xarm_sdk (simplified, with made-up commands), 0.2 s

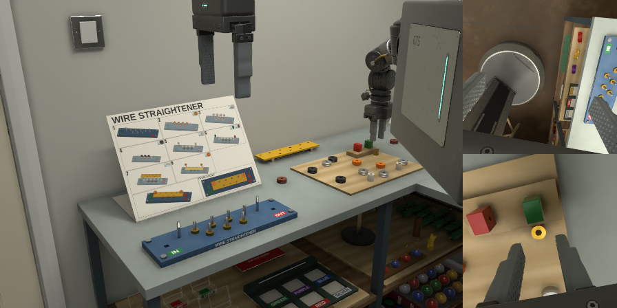R -6 -801 77, 0 0 -100, -78 -62 0, 34. L 457 107 443, 0 -1 -100, 50 -87 0, 110. Base. Camera 396 734 554, 8 -94 -33, -100 -7 -3
right.set_servo_cartesian([-6.4, -800.8, 77.0, 180.0, 0.0, -51.6])
right.set_gripper_position(262)
left.set_servo_cartesian([456.7, 107.0, 442.6, 179.7, 0.1, 29.8])
left.set_gripper_position(850)
base.move(0.0, 0.0, 0.0)

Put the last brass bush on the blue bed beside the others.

right.set_servo_cartesian([-6.3, -798.2, 64.7, 179.9, 0.0, -51.7])
left.set_servo_cartesian([456.8, 106.8, 442.6, 179.7, 0.1, 29.8])
